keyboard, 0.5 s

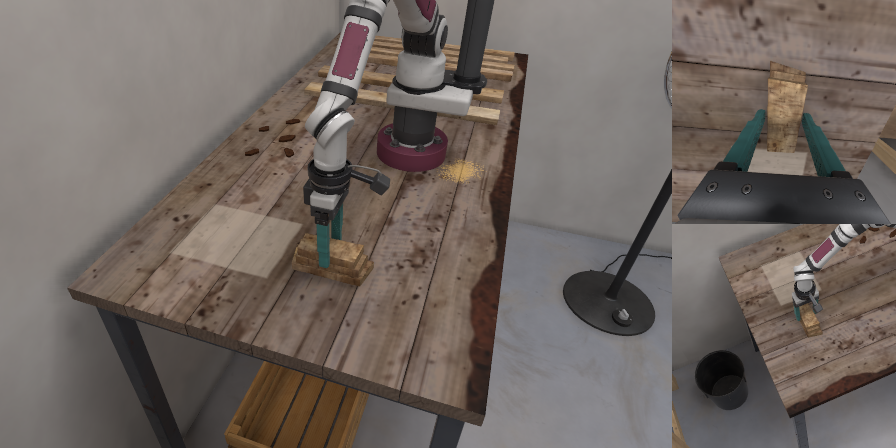R -8 574 636, 0 100 0, -33 0 -95, 54. Camera 624, 0 63 78, 100 0 0

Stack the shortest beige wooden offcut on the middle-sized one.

> r31 z25
